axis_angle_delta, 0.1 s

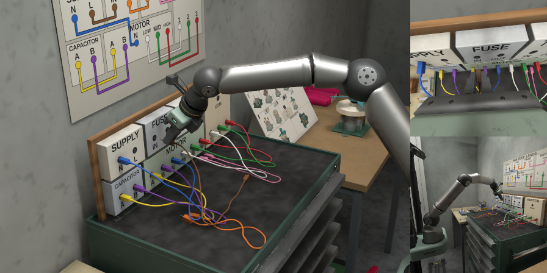R 745 88 1141, 58 0 -81, -1 -100 0, 12. Camera -7 1069 1732, 49 -76 -43, -85 -53 -3

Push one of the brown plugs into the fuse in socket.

position: 0.4 0.1 0.1; rotation: -0.15 -0.98 -0.10 0.3; gripper: 0.0
